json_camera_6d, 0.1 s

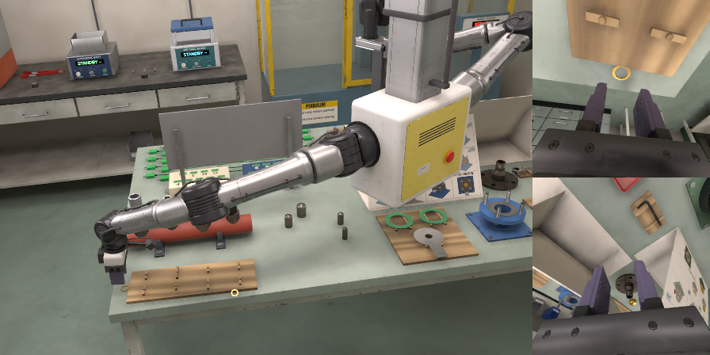R 556 -304 1945, 6 87 50, 35 -48 80, 34. L -434 287 1541, -3 87 49, 12 49 -86, 37. Base. Camera 1045, -6 -87 -50
{"right": {"position": [0.556, -0.304, 1.945], "rotation": [-0.935, -0.128, 0.330, 0.349, -0.482, 0.804], "gripper": 0.034}, "left": {"position": [-0.434, 0.287, 1.541], "rotation": [0.992, -0.031, 0.125, 0.124, 0.489, -0.863], "gripper": 0.037}, "base": [0.000, 0.000, 0.000]}

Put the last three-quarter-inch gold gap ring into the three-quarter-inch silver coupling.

{"right": {"position": [0.555, -0.305, 1.945], "rotation": [-0.935, -0.129, 0.329, 0.349, -0.482, 0.804], "gripper": 0.034}, "left": {"position": [-0.437, 0.308, 1.556], "rotation": [0.996, -0.074, 0.041, 0.072, 0.495, -0.866], "gripper": 0.037}, "base": [0.000, 0.000, 0.000]}
